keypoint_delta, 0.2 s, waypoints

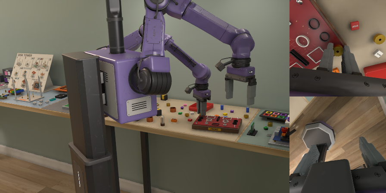R 335 356 1145, 0 100 0, 51 0 -86, 94. L 264 551 1565, -1 100 -1, -36 0 93, 22. Base. Camera 600, -1 28 96, 100 5 0

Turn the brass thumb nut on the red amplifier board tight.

R500500499 L501500500527501475471501522 B500500500
